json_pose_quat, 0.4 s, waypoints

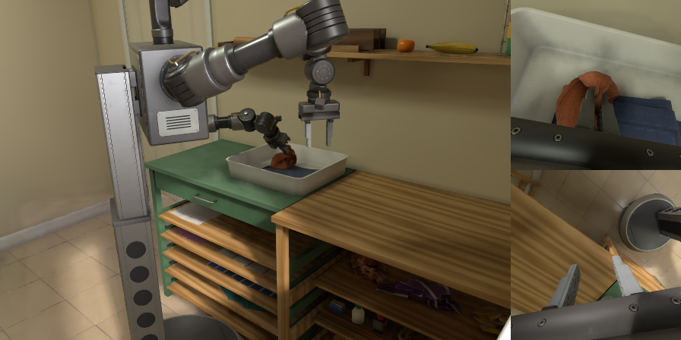R 432 -290 332, 0 0 -100, -98 22 0, 48. L 611 383 94, 58 30 -76, 46 -89 0, 6. Base. Camera -150 -1420 704, 30 89 -34, 94 -33 -4
{"right": {"position": [0.432, -0.290, 0.332], "rotation": [0.001, -0.626, 0.779, -0.001], "gripper": 0.048}, "left": {"position": [0.611, 0.383, 0.094], "rotation": [0.084, -0.910, -0.223, -0.338], "gripper": 0.006}, "base": [0.000, 0.000, 0.000]}

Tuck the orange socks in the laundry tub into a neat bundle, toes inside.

{"left": {"position": [0.609, 0.382, 0.092], "rotation": [0.084, -0.910, -0.223, -0.339], "gripper": 0.004}}
